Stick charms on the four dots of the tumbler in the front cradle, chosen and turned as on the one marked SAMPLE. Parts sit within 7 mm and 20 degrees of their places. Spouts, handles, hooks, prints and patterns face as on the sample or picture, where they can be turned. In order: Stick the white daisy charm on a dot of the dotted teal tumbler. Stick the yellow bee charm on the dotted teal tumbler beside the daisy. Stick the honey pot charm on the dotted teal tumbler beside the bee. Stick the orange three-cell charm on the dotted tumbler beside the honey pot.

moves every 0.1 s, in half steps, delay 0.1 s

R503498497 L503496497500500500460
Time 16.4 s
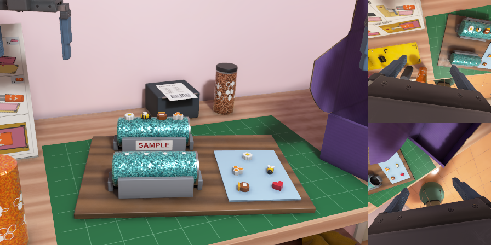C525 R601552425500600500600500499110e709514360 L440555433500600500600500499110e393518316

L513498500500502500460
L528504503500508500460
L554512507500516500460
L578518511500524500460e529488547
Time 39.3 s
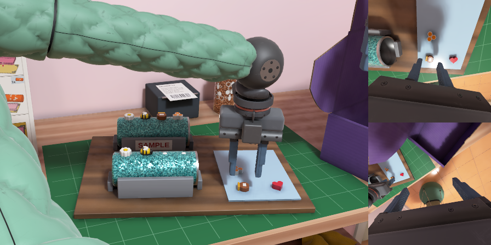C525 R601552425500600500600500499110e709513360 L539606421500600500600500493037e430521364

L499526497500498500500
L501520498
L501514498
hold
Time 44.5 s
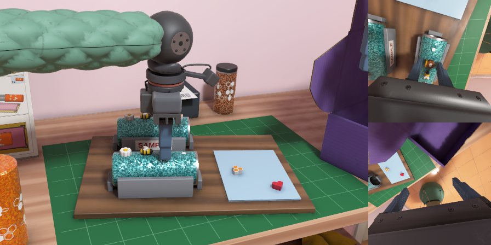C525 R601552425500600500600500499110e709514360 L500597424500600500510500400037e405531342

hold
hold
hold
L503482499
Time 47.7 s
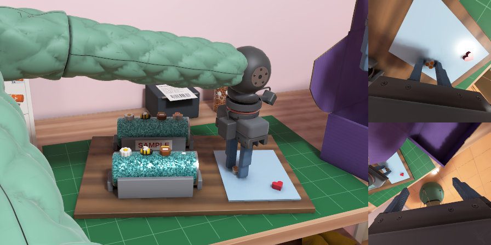C525 R601552425500600500600500499110e709513360 L537613436500600500550500414022e433531369

hold
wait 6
L498498499
hold
hold
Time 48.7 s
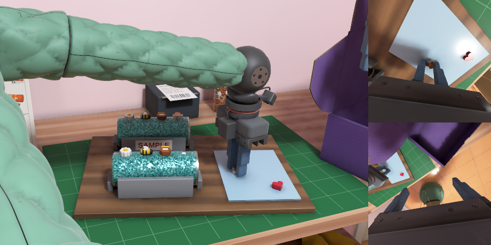C525 R601552425500600500600500499110e709513360 L537613436500600500550500414021e433531369

hold
L501482498
L499464497500502500500
L490442492500510500500e498482493
L477426488500520500500e487476483
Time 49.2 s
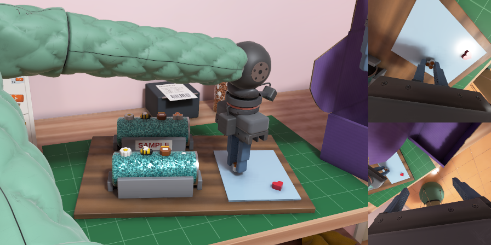C525 R601552425500600500600500499110e709513360 L537610436500600500550500413021e433530368

L456424479500528500500
L437432473500532500500
L427452467500534500500
L421466466499534502500e446504453
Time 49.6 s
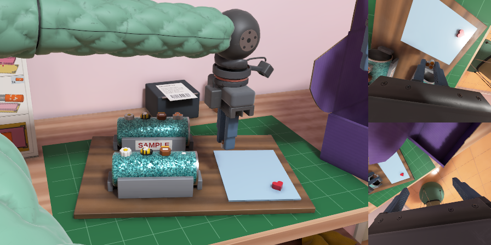C525 R602552425500600500600500499110e709513360 L530596433500600500535500406021e424525360

L426482467499528502500e453508457
L441496474499520502500e461516466
L461508483500512500500e478518482
L478512489
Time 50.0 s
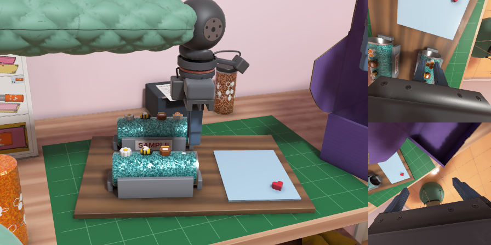C525 R601552425500600500600500499110e709513360 L513591426500600500511500401021e412526349

hold
L501500498
hold
hold
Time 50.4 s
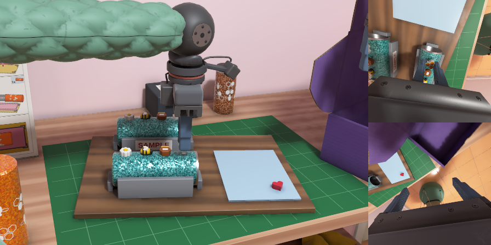C525 R601552425500600500600500499110e709514360 L509593425500600500509500400021e410527347

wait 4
L503496497
hold
hold
hold
L501504498
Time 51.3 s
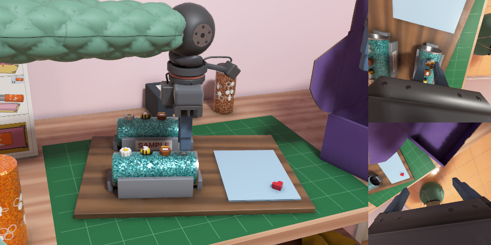C525 R601552425500600500600500499110e709514360 L510593425500600500509500400021e410527347

L501510498
L501512498
L503510499
L503508499
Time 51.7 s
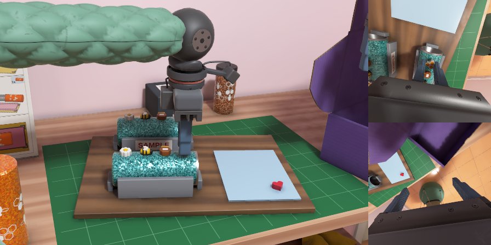C525 R601552425500600500600500499110e709514360 L510595425500600500509500400021e410529347

L501506498
hold
hold
hold
L501502498499500502516
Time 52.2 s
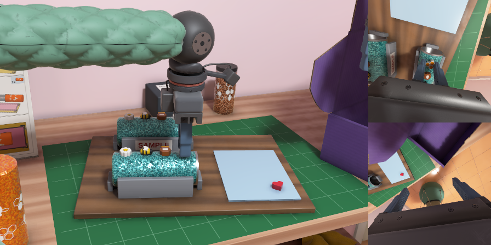C525 R601552425500600500600500499110e709514360 L510596425500600500509500400021e410529348

L501500498
L501498498500500500500
hold
hold
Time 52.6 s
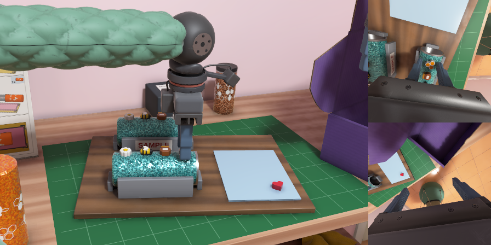C525 R601553425500600500600500499110e709514360 L510597425500600500509500400037e410529348

hold
hold
hold
L501482498
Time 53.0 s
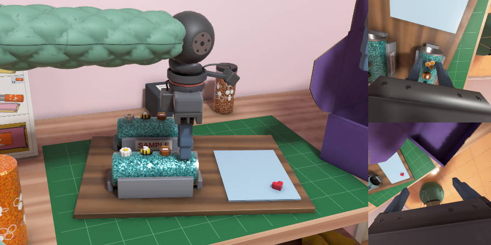C525 R601552425500600500600500499110e709514360 L510596425500600500509500400037e410529348

L501464498
L503438499e513478506
L503420497e512468502
L503408497e512468502
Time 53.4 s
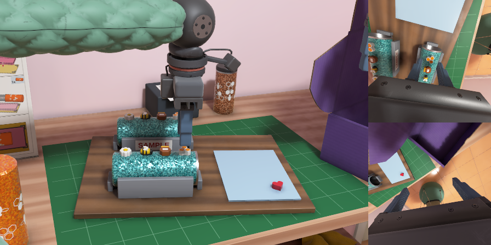C525 R601552425500600500600500499110e709513360 L509587425500600500509500400037e410526347

L503412497e513474504
L503432499e515480507
L501450498e513486506
L501474498
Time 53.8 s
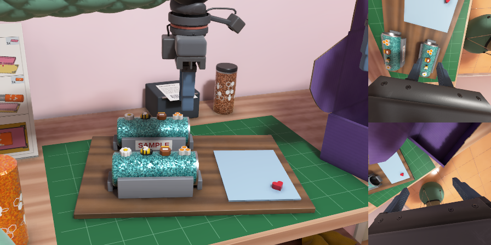C525 R601552425500600500600500499110e709513360 L510571425500600500509500400037e411520345

hold
hold
hold
hold
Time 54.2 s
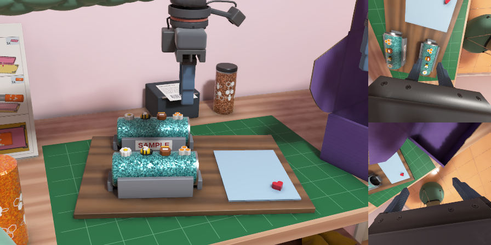C525 R601552425500600500600500499110e709513360 L510569425500600500509500400037e411518345

L503496499
hold
hold
hold
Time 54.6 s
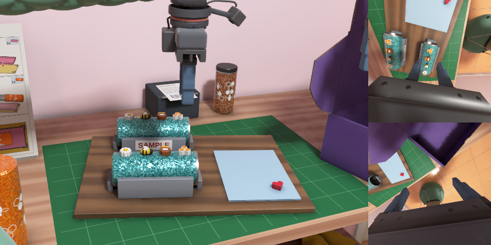C525 R601552425500600500600500499110e709513360 L510569425500600500509500400037e412518345

done
